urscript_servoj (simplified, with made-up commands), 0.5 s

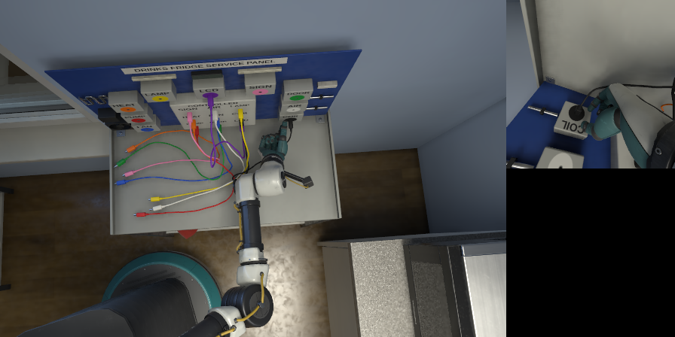R joints 2 50 72 35 -33 -151, 478 -683 94, 86 -50 -8, -1 14 -99, 12, tips 15 28 125, 15 65 125, 6 43 74, -10 40 65, -21 39 59. Torso joints 440. Base. Camera 185 -498 1270, 17 -5 -98, -30 -95 0
servoj([0.0314, 0.8679, 1.2627, 0.6128, -0.5723, -2.6312])
rq_move(224)
set_thumb([0.015, 0.028, 0.125])
set_index([0.015, 0.065, 0.125])
set_middle([0.006, 0.043, 0.074])
set_ring([-0.010, 0.040, 0.065])
set_little([-0.021, 0.039, 0.059])
set_torso([0.440])
set_base([0.000, 0.000, 0.0000])

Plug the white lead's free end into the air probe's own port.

servoj([-0.0199, 0.9814, 1.4214, 0.6951, -0.8106, -2.4200])
rq_move(229)
set_thumb([0.016, 0.029, 0.124])
set_base([0.000, 0.000, 0.0002])
